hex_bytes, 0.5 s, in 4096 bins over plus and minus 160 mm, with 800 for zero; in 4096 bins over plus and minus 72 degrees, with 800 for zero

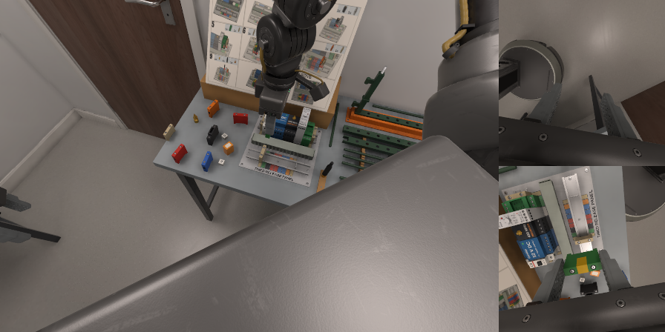R 59 412 353, 0 100 0, -32 0 -95, 49. L -441 415 107, 0 100 -1, -44 1 90, 57. Base. Camera 1390, 0 88 48, 100 0 0

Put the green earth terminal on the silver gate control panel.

8097FF804800800800AC87F68088048008008007BC800800825
